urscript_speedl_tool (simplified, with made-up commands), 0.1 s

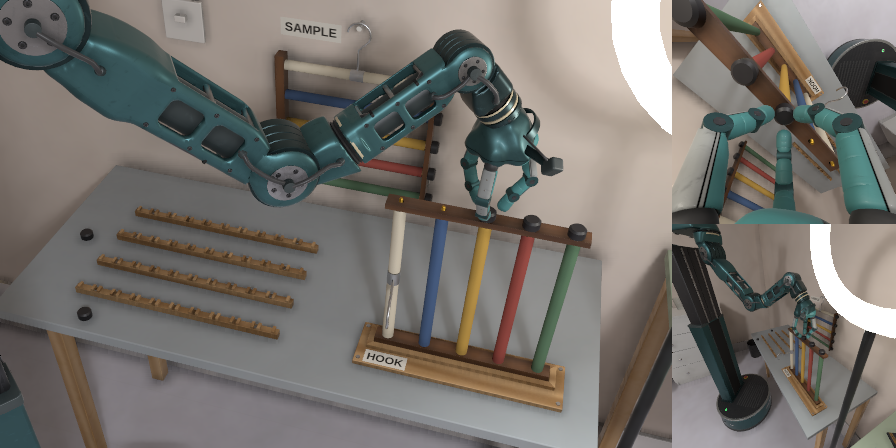R 239 683 865, 0 100 1, -100 0 -9, 25, tips 0 -21 153, 18 11 152, -18 10 152. Base. Camera 1759, 1 64 76, 100 -2 0

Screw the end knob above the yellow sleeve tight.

speedl(in_tool([-0.001, -0.002, 0.018, 0.00, 0.00, 0.00]), a=5)
rq_move(227)
set_thumb([0.000, 0.000, 0.000])
set_index([0.000, 0.000, 0.000])
set_middle([0.000, 0.000, 0.000])
set_base([0.000, 0.000, 0.00])
